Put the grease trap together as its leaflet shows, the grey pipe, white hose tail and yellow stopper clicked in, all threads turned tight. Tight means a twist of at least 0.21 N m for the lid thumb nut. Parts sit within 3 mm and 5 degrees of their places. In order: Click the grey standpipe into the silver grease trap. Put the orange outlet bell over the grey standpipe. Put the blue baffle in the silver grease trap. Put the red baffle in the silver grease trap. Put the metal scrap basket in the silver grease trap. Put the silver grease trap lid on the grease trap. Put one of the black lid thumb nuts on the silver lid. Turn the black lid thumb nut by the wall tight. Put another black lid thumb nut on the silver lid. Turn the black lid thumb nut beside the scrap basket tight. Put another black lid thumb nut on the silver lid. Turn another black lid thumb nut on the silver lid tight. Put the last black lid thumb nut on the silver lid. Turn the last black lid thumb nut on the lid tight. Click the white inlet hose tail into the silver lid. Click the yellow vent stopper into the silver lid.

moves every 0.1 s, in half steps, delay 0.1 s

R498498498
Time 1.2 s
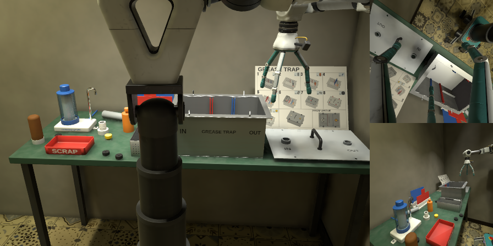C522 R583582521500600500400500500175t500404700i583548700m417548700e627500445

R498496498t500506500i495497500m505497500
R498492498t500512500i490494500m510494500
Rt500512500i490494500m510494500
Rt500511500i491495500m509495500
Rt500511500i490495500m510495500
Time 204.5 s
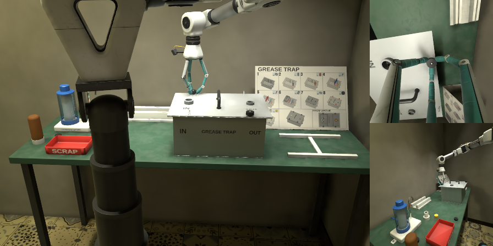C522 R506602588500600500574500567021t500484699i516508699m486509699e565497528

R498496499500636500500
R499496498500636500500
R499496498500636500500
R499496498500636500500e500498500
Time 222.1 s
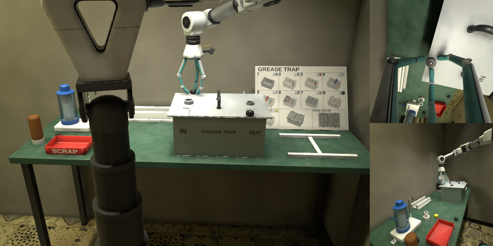C522 R506601588500600500469500405038t500475699i522512700m478513699e565497528

hold
Rt500502500i498499500m502499500
Rt500507500i493496500m507496500
Rt500511500i490494500m510494500
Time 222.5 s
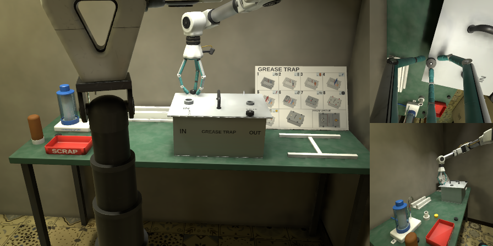C522 R506601588500600500469500405037t500475699i522513699m478513699e565497528

Rt500504499i493496498m506496498
Rt500518493i477487490m523486490
Rt500534484i458476476m542476476
Rt500543479i449471467m552470467
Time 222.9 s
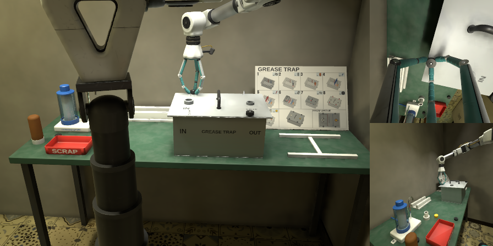C522 R506602588500600500469500405023t500481699i515508699m485509699e565497528

Rm551469466
Rt500540481m551467466
hold
Ri450473468
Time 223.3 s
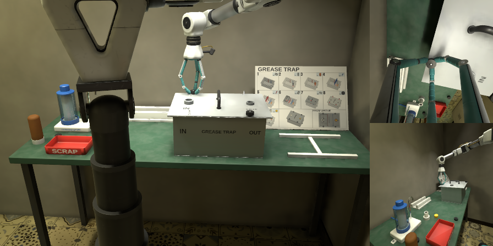C522 R507602588500600500468499405020t500484697i514507698m486510698e565497528

hold
hold
R494494498502504501500
R494494498502508501500i450474468m550466466
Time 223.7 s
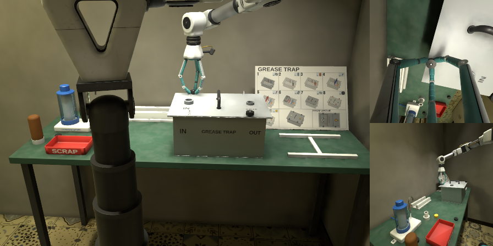C522 R507602588500600499468499405020t500484697i514507698m486510698e565497528

R494494498502512499500
R494494498501514498500
R494494498500514500500
R496494499500514500500i448476468m549464466
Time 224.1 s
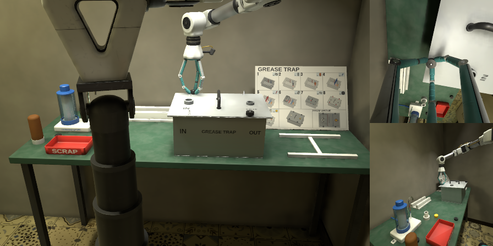C522 R507602588500600500463500407020t500484697i514506698m486511698e564497528

R497494497502514501500
R497494497502512501500i447478468m547462466
hold
R497494497500504500500
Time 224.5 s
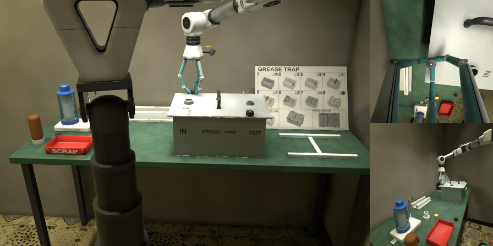C522 R507602588500600500456500410020t500484697i515505698m487511698e565497528

Ri446480468m546461466
hold
Rm546460466
hold
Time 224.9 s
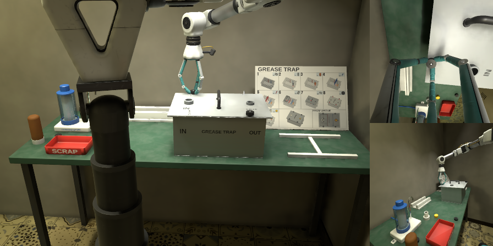C522 R507602588500600500455500411020t500484697i515505698m487511698e565497528

R497494497500506500500i445481468m546459465
R497494497500510500500
R497494497500512500500i445482468
R497494497502512499500i445483468m545458464
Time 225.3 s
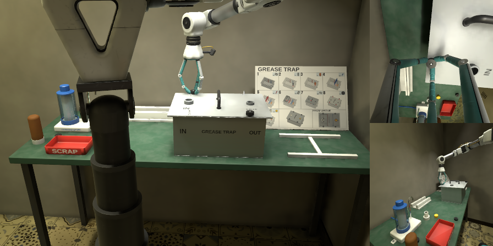C522 R507602588500600500453499412020t500484697i515505698m487511698e565497528

R497494497502512499500
R496494499501512498500m544457465
R496494499500512500500
R498494499500512500500
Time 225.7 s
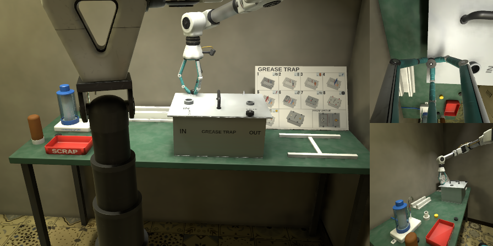C522 R507602588500600500448500415020t500483697i514508698m488511698e565497528

R499494498502510501500
Ri447481469m544456465
hold
Rm543455465
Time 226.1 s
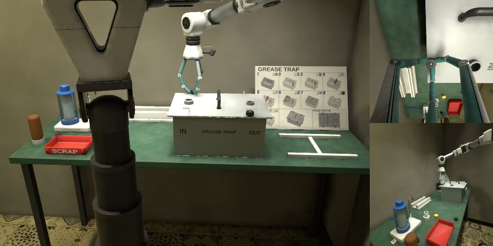C522 R507602588500600500444500417020t500483697i514508698m488511698e565497528

hold
hold
R498494499500506500500
R498494499500510500500i447482469m542454465
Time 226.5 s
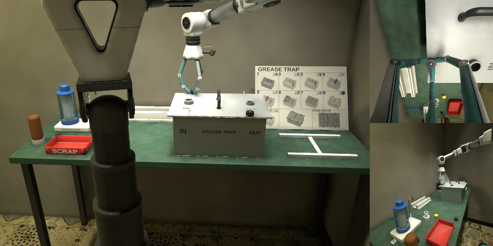C522 R507602588500600500444500417020t500483697i514508698m487511698e565497528

R496494499500512500500
R496494499500512500500
R498494499500512500500
R497494497500512500500m546460464
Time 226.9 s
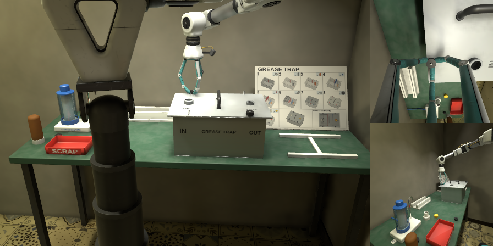C522 R506602588500600500440500420020t500484697i514509698m485506698e565498528

R484492498i456466469m538500482
Rt500536483i460467471m541498482
Rt500534484i462469473m539499483
Rt500532485i463471474m538499485
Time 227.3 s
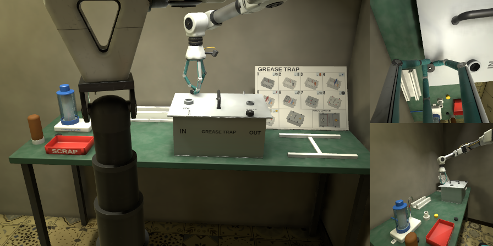C522 R509602586501600499436500424012t500491695i503510696m494482689e565498527

Rt500529487i466473477m534501487
R475490507t500524490i472476482m528505492
R475482507t500516494i481481489m520510498
R476472506t500511496i487485492m514513501
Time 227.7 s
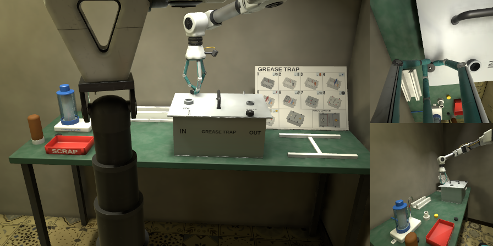C522 R509602587501600499435500424012t500491696i504510696m494483689e565498528

R476464506t500508498i490487495m511515503
R477456502t500505499i491494496m508515503
R477454500t500503499i491497496m507515502
R484464498t500498500i493501498m504514502
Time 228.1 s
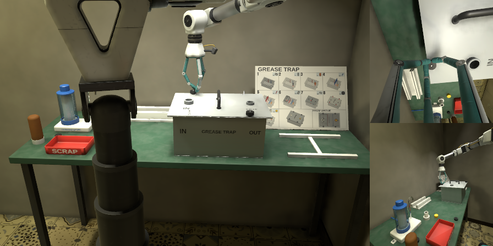C522 R508598588501600499435500424008t500493696i510501698m493488693e565496527

R499480498t500491504i506505503m495513505
Rt500491504i506504503m495513505
Rt500493503m497508503
Rm500504501
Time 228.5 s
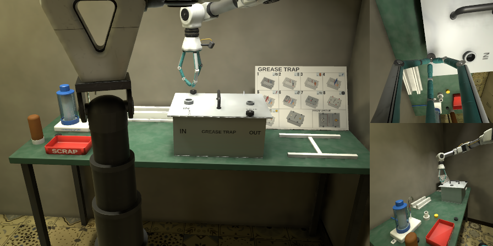C522 R506594588500600500436500423011t500488699i510506699m488503699e565495527

hold
Rt500497500i503501500m498502500
Rt500492500i507504500m493504500
Rt500489500i510506500m490506500
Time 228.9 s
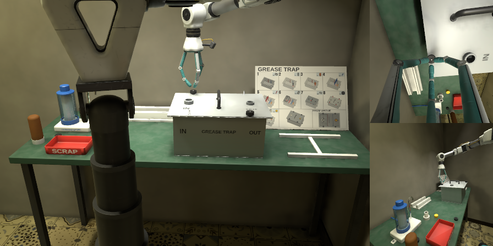C522 R507594588500600500436500423016t500485699i513507699m488507700e566495527

hold
Rt500496500
hold
hold
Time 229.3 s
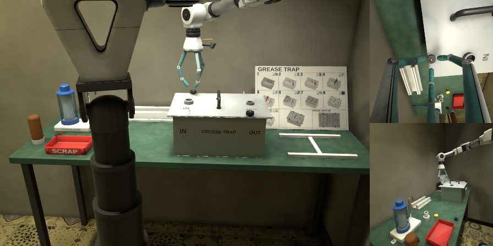C522 R507594588500600500436500423038t500475699i522513700m478513700e566495527

R493482494500496500500t500498500i502501500m498501500
R485468487500488500500
R465468476502470501500e499486502
R442480463502450501500
